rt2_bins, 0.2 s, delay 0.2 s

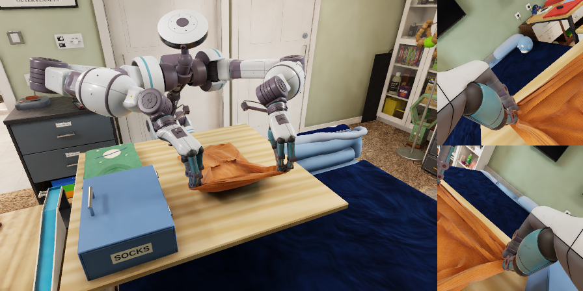R 869 -320 957, 21 2 -98, 97 9 21, 0, tips 20 46 154, 29 64 155, 7 66 155. L 950 -50 953, 21 -4 -98, -92 35 -21, 0, tips 20 -48 154, 30 -64 155, 7 -64 156. Base. Camera 1467 -595 1407, -76 46 -46, 53 85 -2

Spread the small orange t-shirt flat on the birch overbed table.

0 128 129 126 126 127 128 255 128 128 128 128 128 128 128 128 128 128 126 126 129 127 128 255 128 128 128 128 128 128 128 128 128 128 128 128
